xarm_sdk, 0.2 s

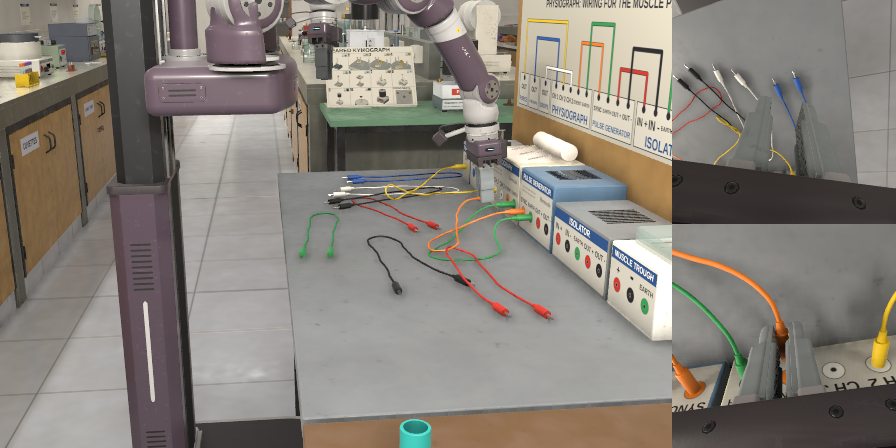R 545 28 830, 10 1 -99, -1 100 0, 11. L 241 470 1047, -1 -19 -98, 42 89 -18, 24. Base. Camera 93 -1497 1217, 9 96 -28, 100 -9 -1
right.set_servo_cartesian([545.0, 27.7, 829.5, 179.7, 6.0, -179.7])
right.set_gripper_position(98)
left.set_servo_cartesian([241.2, 470.0, 1047.4, -169.9, 3.8, 155.3])
left.set_gripper_position(216)
base.move(0.0, 0.0, 0.0)

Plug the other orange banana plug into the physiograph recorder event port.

right.set_servo_cartesian([544.8, 26.7, 829.5, 179.7, 6.0, -179.7])
right.set_gripper_position(0)
left.set_servo_cartesian([241.0, 470.1, 1047.5, -170.0, 3.8, 155.3])
base.move(0.1, 0.0, 0.0)
